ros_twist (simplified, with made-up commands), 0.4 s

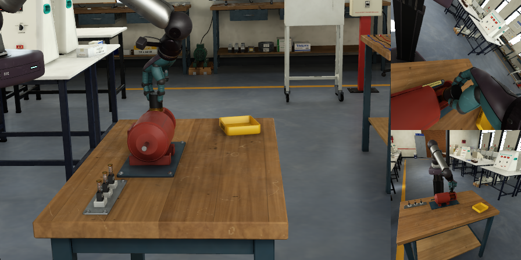R 501 188 164, 1 1 -100, -86 52 0, 29, tips 15 24 124, 23 68 125, 6 69 124, -10 43 56, -22 41 51. Base. Camera 1357 -1442 531, -40 88 -25, 91 40 -3

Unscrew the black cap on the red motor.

twist: {linear: {x: 0.000, y: 0.000, z: 0.000}, angular: {x: -0.01, y: 0.01, z: 1.79}}
gripper: {position: 0.014}
thumb: {thumb_x: 0.000, thumb_y: 0.000, thumb_z: 0.000}
index: {index_x: 0.000, index_y: 0.000, index_z: 0.000}
middle: {middle_x: 0.000, middle_y: 0.000, middle_z: 0.000}
ring: {ring_x: 0.000, ring_y: 0.000, ring_z: 0.000}
little: {little_x: 0.000, little_y: 0.000, little_z: 0.000}
cmd_vel: {linear: {x: 0.000, y: 0.000}, angular: {z: 0.000}}
